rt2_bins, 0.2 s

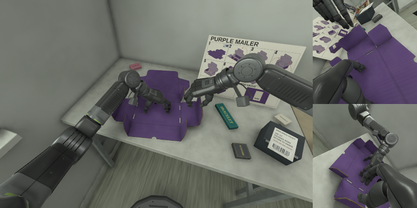R 481 -138 135, 17 -3 -99, 12 99 -1, 26, tips 15 26 124, 23 67 126, 6 67 125, -10 41 66, -21 39 60. L 535 26 16, 1 -3 -100, -8 100 -3, 96, tips 15 9 123, 24 -102 125, 6 -102 126, -10 -40 66, -21 -39 59. Base. Head 3 44. Camera 108 3 544, 67 4 -74, 5 -100 0

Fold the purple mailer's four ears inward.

0 104 144 126 130 103 132 185 128 128 128 128 128 128 128 128 128 128 128 128 128 128 128 128 128 128 128 128 128 39 128 128 128 128 128 128 128 128 128 128 128 128 128 128 128 128 128 128 128 128
